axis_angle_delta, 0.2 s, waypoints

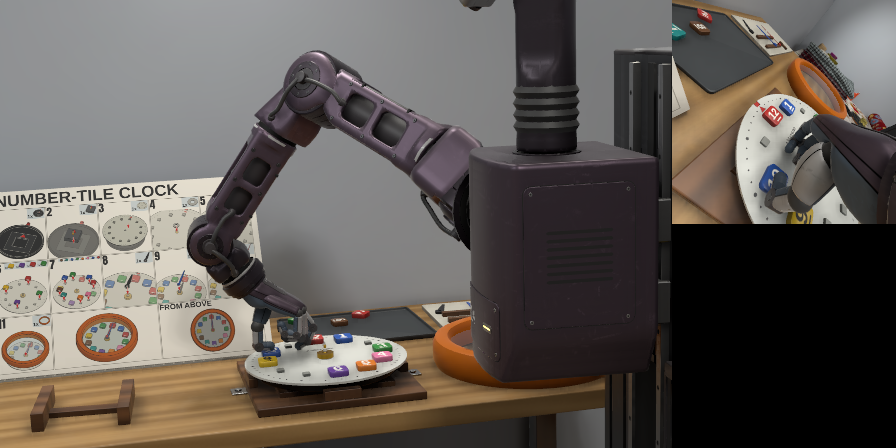R 301 -456 819, -1 1 -100, -99 -10 1, 16, tips 13 20 88, 14 61 92, 6 37 62, -9 34 55, -18 33 50. Base. Camera 391 1105 1276, -11 -98 -17, -99 12 -4

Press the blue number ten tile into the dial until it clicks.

position: -0.2 -0.1 -0.2; rotation: 0.12 0.99 -0.06 0.8; gripper: 2.0; thumb: 0.1 -0.4 0.5; index: 0.0 0.0 0.0; middle: 0.0 0.0 0.0; ring: 0.0 0.0 0.0; little: 0.1 0.0 -0.1
base: 0.0 0.0 0.0
